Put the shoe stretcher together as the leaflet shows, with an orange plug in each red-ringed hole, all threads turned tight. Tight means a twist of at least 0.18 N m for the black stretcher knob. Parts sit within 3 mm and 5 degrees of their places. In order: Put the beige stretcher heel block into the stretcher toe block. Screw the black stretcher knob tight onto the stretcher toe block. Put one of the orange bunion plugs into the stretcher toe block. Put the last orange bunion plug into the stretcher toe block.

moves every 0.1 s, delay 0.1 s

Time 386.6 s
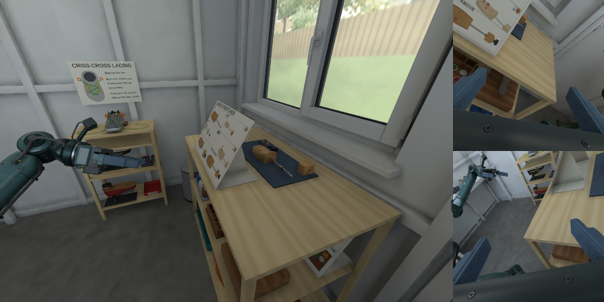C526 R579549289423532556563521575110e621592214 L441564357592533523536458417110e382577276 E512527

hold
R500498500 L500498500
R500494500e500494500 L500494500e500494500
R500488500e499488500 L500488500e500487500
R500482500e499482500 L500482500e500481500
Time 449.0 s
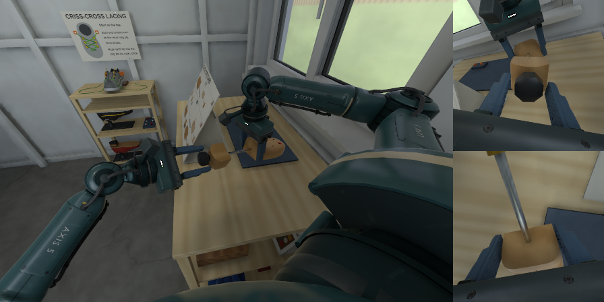C539 R521591356504600503446500584069e590544330 L487578336582522553539545420048e415592243 E461539

L500500499450486469500
L500500500451486469500
L500500500451486469500e503503499
L500500500451487468500
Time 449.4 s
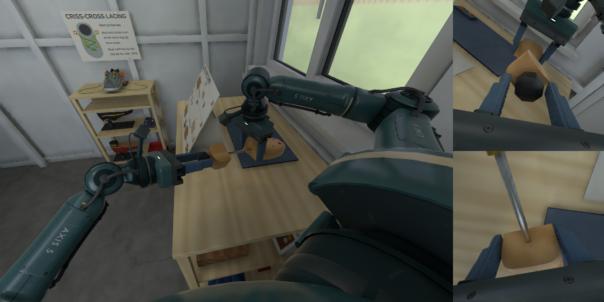C539 R521591356504600503446500584069e590544330 L487578336582522553557464426048e415592243 E461539

L501499499451487468500
L501500499450487469500
L500499499450487469500
L500499500451487469500
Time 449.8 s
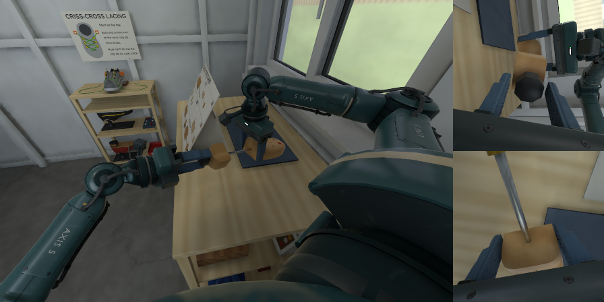C539 R521591356504600503446500584069e590544330 L487578336582522552535408484048e416593242 E461539

L500499500451486469500e504503500
L500500500450486469500
L500500500450487469500
L500500500451487469500
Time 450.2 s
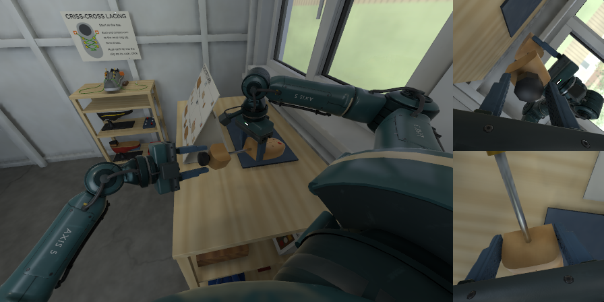C539 R521591356504600503446500584069e590544330 L487577336582523553489416553048e417593242 E461539

L500499500454487471500
L500499500470492481500
L500499500488497492500
L500500500
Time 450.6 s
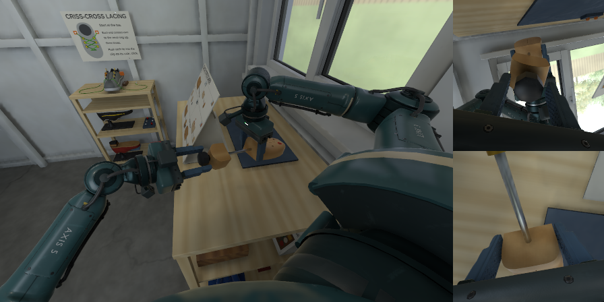C539 R521591356504600503446500584069e590544330 L487577336582522552458462582048e417594243 E461539

hold
L500500500500500500460
L500500500500500500460
L500500500500500500460
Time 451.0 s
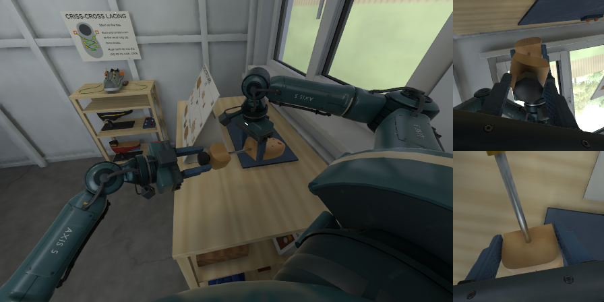C539 R521591356504600503446500584069e590544330 L487577336582522552458462582041e417594243 E461539

L500500499501500500463
hold
hold
L500499500503501502500
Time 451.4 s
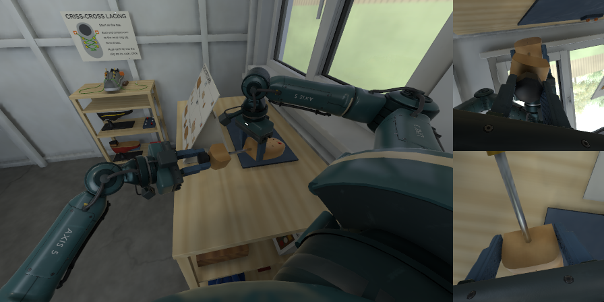C539 R521591356504600503446500584069e590544330 L487577336582522553458462582032e417594242 E461539

L500499500519505513500
L500500500537510524500
L500500500548513530500
L500500500549513531500
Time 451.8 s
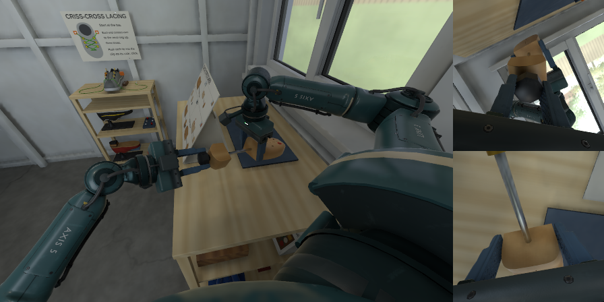C539 R521591356504600503446500584069e590544330 L487577336582523552478428566032e417593243 E461539

L500500500550513531500
L500500500550514531500
L500500500550514531500e501502499
L500500500550513531500
